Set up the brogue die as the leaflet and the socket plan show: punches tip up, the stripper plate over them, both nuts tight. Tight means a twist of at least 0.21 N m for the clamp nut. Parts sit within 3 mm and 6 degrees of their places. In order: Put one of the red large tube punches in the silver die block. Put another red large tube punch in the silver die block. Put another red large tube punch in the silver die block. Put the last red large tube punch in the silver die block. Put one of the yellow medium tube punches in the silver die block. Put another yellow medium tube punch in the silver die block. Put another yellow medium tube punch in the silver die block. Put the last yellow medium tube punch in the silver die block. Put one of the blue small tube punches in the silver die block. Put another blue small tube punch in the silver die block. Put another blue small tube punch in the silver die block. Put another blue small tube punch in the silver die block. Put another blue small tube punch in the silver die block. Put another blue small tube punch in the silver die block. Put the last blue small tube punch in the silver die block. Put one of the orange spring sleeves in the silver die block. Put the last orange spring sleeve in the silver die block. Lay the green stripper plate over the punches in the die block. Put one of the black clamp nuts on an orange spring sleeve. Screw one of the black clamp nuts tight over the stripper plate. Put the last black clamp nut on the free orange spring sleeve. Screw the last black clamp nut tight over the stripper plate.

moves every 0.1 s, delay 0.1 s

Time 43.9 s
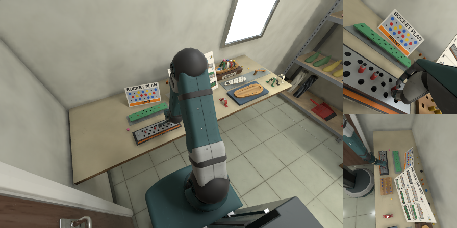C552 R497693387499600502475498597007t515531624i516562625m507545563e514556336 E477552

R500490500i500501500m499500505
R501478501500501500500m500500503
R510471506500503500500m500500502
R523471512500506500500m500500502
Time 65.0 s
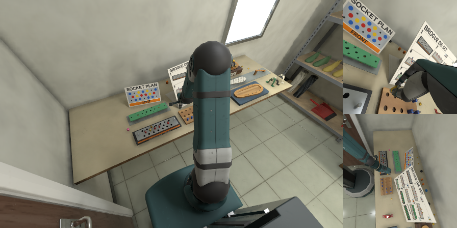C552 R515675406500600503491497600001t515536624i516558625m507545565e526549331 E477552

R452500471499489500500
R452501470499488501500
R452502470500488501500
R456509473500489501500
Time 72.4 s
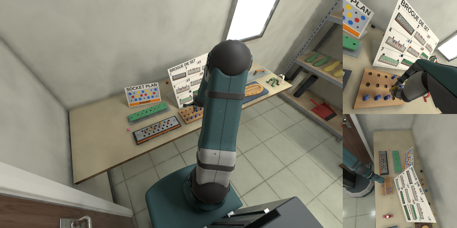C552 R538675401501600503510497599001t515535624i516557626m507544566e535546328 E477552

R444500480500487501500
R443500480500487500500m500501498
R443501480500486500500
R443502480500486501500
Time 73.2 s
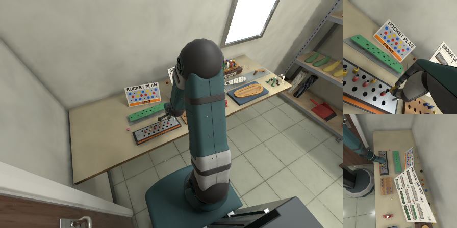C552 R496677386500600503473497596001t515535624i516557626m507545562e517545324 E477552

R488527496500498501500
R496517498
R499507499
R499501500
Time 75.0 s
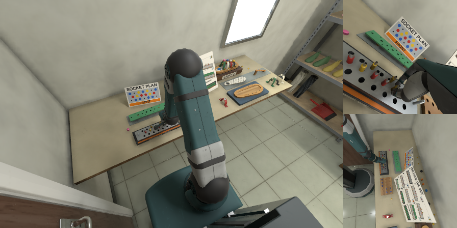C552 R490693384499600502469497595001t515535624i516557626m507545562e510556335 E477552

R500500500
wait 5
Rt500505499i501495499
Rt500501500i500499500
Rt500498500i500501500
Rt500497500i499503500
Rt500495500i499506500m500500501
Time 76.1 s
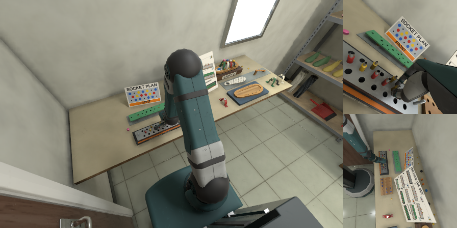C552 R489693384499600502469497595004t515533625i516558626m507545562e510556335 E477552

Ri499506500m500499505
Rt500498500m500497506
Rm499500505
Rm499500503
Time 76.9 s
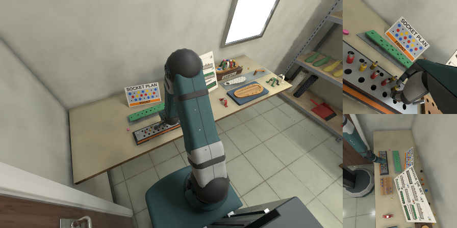C552 R490692384499600502469497595010t515529625i515564626m506543570e510555335 E477552

R516470504500504500500m500500502
R530474509500508500500m500500502
R543485512500511500500m500500502
R550495514500513500500m500500502
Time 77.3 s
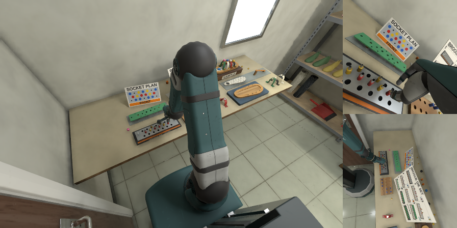C552 R498681386499600503476497597009t515529625i515564626m506543572e516547328 E477552

R553500515500513500500m500501502
R554501515500513499500
R555503515500513499500
R550508513500512500500
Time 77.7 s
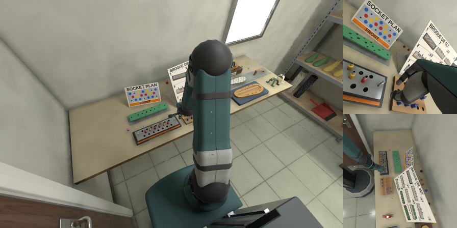C552 R518680392499600503494497600010t515529625i515564626m506544574e525547328 E477552

R535522509500508500500
R520532505500504499500
R510531503
R504523501
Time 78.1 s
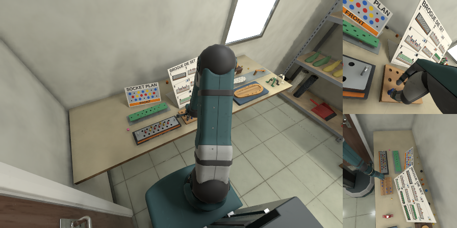C552 R530690395500600502504498600010t515529625i515564626m506544575e532553336 E477552

R502512499
R501504499
hold
hold
Rt500506500i501493500
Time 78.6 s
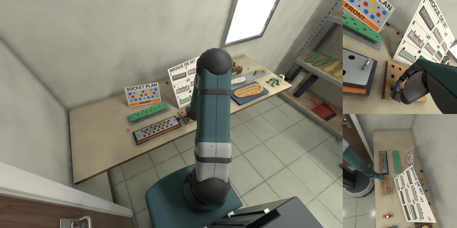C552 R531694395500600503504497600010t515529625i515564626m506544575e532558340 E477552

hold
Rt500506500i501492500
Rt500505500i501494500
Rt501504499i501494498m500500499
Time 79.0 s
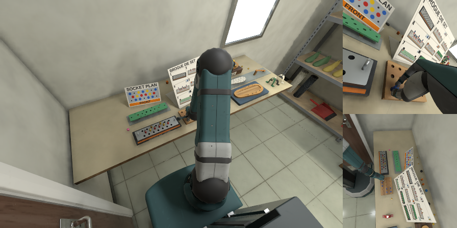C552 R531694395500600503504497600002t515534625i516558627m506544575e532558340 E477552

Rt501507497i502490496m500500497
R500496500t501508497
R500484500t501509497i501492497m500500497
R498470499m500500497
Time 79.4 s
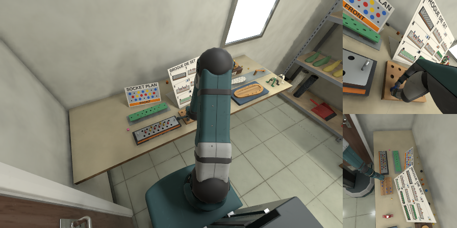C552 R531693395500600503504497600001t515534624i517556626m506544572e532557340 E477552

R491458497500498500500m500500497
R481457494500496500500
R466470490500492500500t501508498m500500497
R453486486499488500500
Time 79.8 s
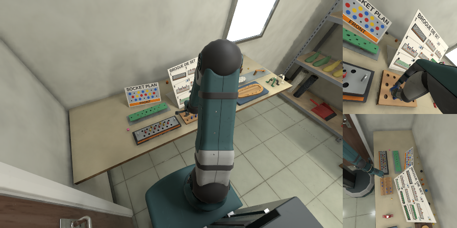C552 R526677394500600503500497600001t515534624i516556626m507544569e530547328 E477552

R446496484499486500500
R444500483500486500500m500500497
R443500483500486501500
R442500483500486501500
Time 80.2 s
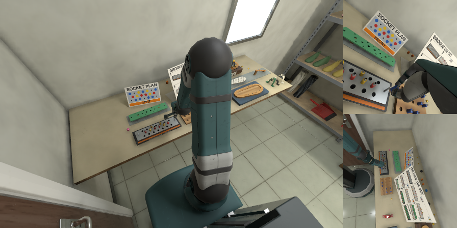C552 R505675387500600503481497598001t515534624i516556626m507544565e522543323 E477552

R442501483500485501500m500501498
R442501482500485500500
R442501482499486500500
R442500482499486501500
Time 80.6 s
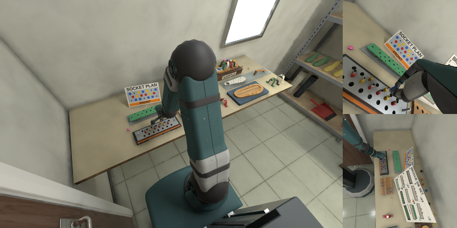C552 R486675382500600503464497593002t515534624i516556626m507545563e513543320 E477552

R442501482500486501500
R445506482500487501500
R455519485500490501500
R468529490500493501500
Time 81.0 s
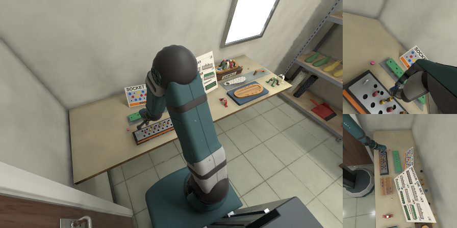C552 R461677375499600502445497583002t515534624i516556626m507545563e503545319 E477552

R482530494
R492523497
R498513498
hold
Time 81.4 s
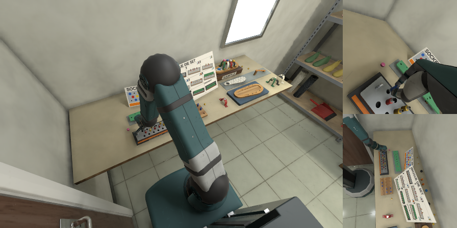C552 R455687373498600502441497581002t515534624i516556626m507545563e495553324 E477552

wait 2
R500500500
R500502500
R500504500
R500506500
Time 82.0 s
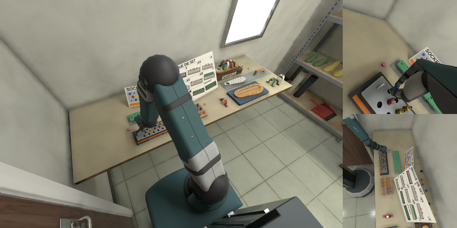C552 R455688373498600502441497581002t515534624i516556626m507545563e494554325 E477552

R500506500
R500506501
R500505501
R500506500
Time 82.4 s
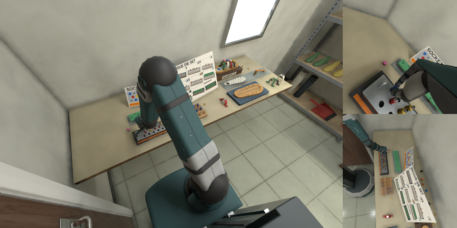C552 R455691373498600502441497581002t515534624i516556626m507545563e493556327 E477552

R500506500
R500505500
hold
hold
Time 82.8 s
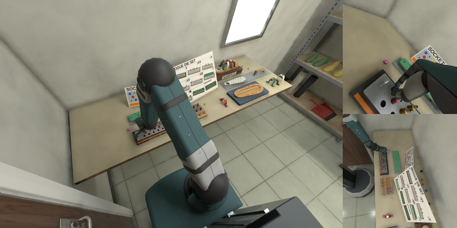C552 R455693373498600502441497581002t515534624i516556626m507545563e492558328 E477552

Rt501506498i501495498
Rt500502500i500498500
Rt500499500i500501500
Rt500496500i500503500
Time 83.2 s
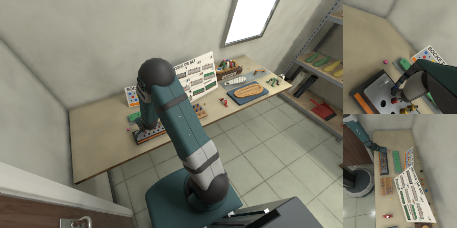C552 R455693373498600502441497581002t515534624i516557626m507545563e492558328 E477552

Rt500494500i499506499m500500501
Rt500494500i499508499m500501503
Rt500499500i499505500m500499507
Ri500502500m500499504
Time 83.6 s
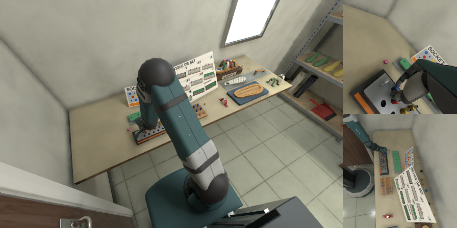C552 R455693373498600502441497581010t515529625i515563625m507545564e492558328 E477552

R500497500i500499500m500499506
R500484500m500499504
R504472501m500499504
R519468506500504500500m499500502
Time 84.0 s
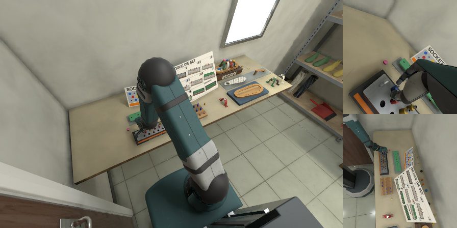C552 R455692373498600502441497581010t515530624i515565625m507544570e493556327 E477552

R536474512500509500500m499500502
R549485516499512500500
R555495518499513499500m500500501
R558500519500514499500
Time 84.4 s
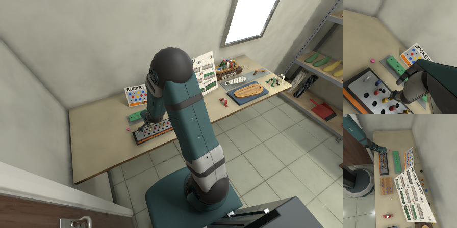C552 R467680377498600502450497587009t515530624i515564625m506543574e503548322 E477552

R559501520500515500500
R560500520500515500500
R560500520500515500500
R561500520500515499500
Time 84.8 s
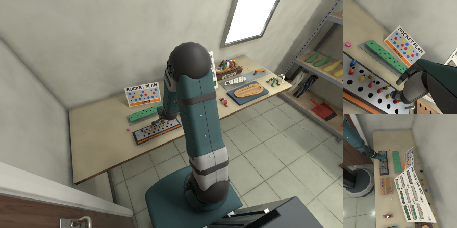C552 R487680383498600502467497594009t515530624i515564625m506543574e513546325 E477552

R561501520500515499500
R561501520500515499500
R561501519501515500500
R561500519501515500500
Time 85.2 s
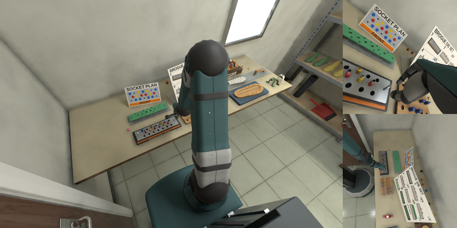C552 R513680391499600502490498599009t515530624i515564625m506543574e524547328 E477552

R558504518500513499500
R546518514500510499500
R531531509500506499500
R516534504500503499500
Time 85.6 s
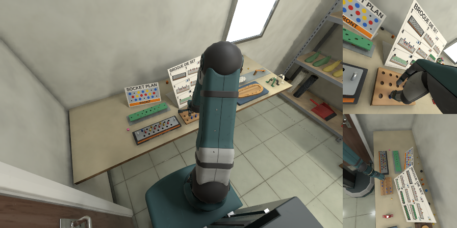C552 R532681397500600502507498600009t515530624i515564625m506543574e533550333 E477552

R507527502
R503515499
hold
hold
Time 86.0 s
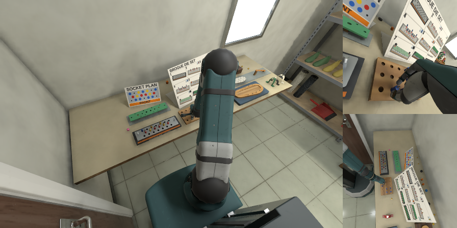C552 R538694399500600502510498599009t515530624i515564625m506543574e536558340 E477552

R500500500
Rt500505500i500495500
hold
Rt500505500i500495500
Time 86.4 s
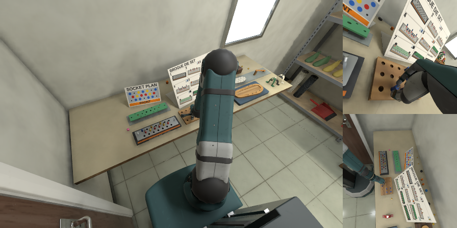C552 R538694399500600502510497599006t515532625i515562626m506543574e536558341 E477552

Rt500505500i501495500
Rt500505500
Rt501503499i501496499
Rt501506497i501493497m500500497
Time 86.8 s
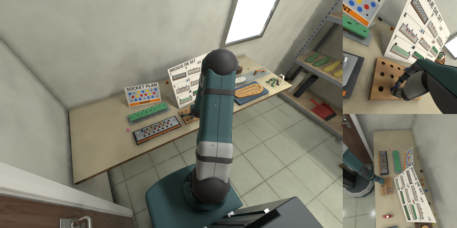C552 R538694399500600503510497599001t515535625i516559626m506543574e536558341 E477552

Rt501507497i501492497
R500497500t501509497i501491497m500500497
R500485500i501492498m500500497
R499472500m500500497
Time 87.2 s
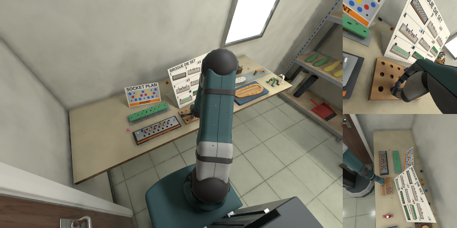C552 R538693399500600502510498599000t515535624i516557625m506544571e536558340 E477552

R493460497500499500500m500500497
R483457492500496500500
R468469486500493500500m500500497
R456485480500490500500
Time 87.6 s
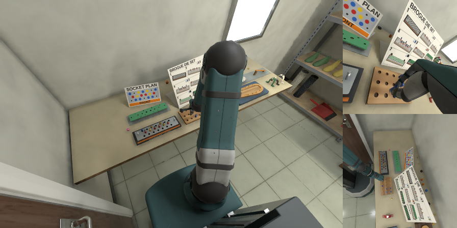C552 R534677397500600503507497600000t515535624i516557626m506544568e534548330 E477552

R449496478500488500500
R447499477500487500500m500500497
R447500476499486500500
R446500476499486500500
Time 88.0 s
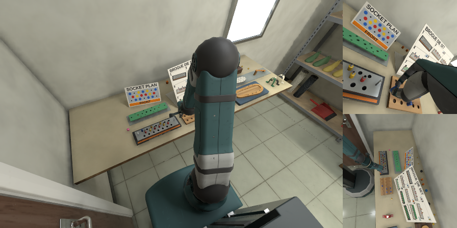C552 R514675388500600503490497599000t515535624i516557626m506544565e526543323 E477552

R445500477500486501500m500501498
R445500476500485501500
R445500476500485500500
R445501476500485500500
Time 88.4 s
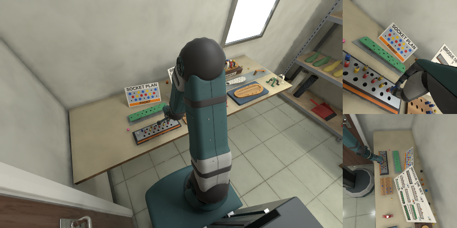C552 R496675380500600503472497596001t515535624i516557626m506545563e517542319 E477552

R445502476500485501500
R447505476499486501500
R456516480499488501500
R467527485500491501500
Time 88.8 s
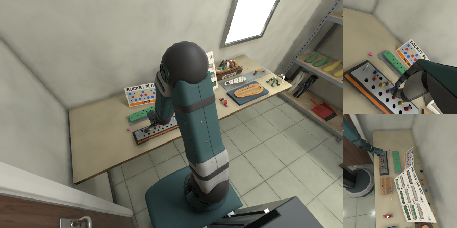C552 R475676371499600503453497588001t515535624i516557626m506545562e508542317 E477552

R480530492
R491524496
R497513498
R499505499500500500500
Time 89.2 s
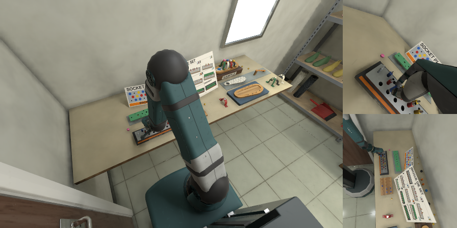C552 R467687367498600502446497584001t515535624i516558626m506545562e500550323 E477552

hold
hold
hold
R501502501
R501504501
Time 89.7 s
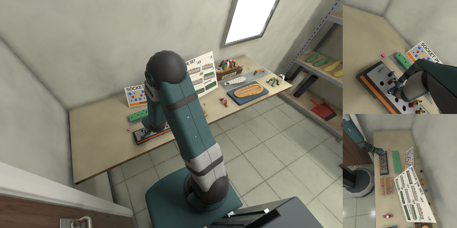C552 R466688367498600502446497584001t515535624i516558626m506545562e499551324 E477552

R500506501
R500506501
R500506500
R500505500
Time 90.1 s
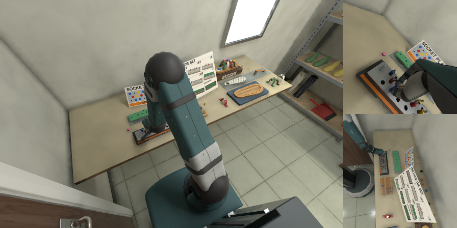C552 R466690367499600502446497584001t515535624i516558626m506545562e498553326 E477552

R500505500
R500506500
R500505500
hold
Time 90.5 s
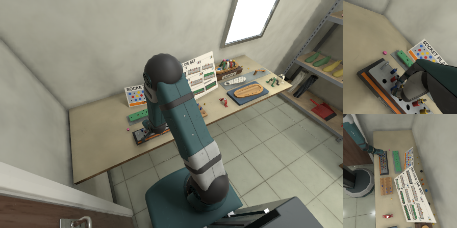C552 R466692367498600502446497584001t515535624i516557626m506545562e497555328 E477552

R500499500
hold
hold
hold
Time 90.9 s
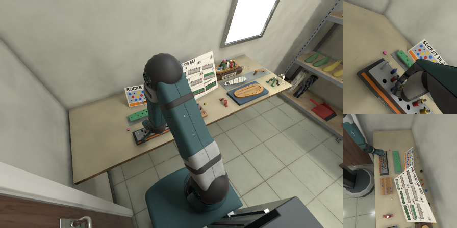C552 R466692367498600502446497584000t515538624i516556625m506545562e497554328 E477552

hold
hold
Rt500503499i501496498
Rt500501500i500499500
